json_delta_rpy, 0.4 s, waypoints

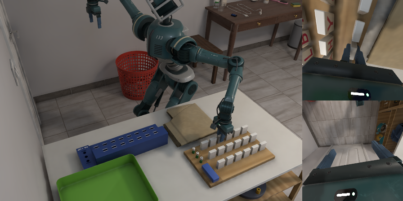R 381 -293 417, 0 0 -100, 0 100 0, 110. L 159 687 52, 0 1 -100, -14 -99 -1, 15. Base. Camera 1084 1367 1141, -45 -65 -61, -82 57 0

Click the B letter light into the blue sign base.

{"right": {"position": {"x": -0.1, "y": -0.1, "z": 0.1}}, "left": {"position": {"x": -0.5, "y": 0.8, "z": 0.1}, "grip": 0.25}, "base": {"forward": 0.1, "left": 0.0, "turn_left": 0.0}}
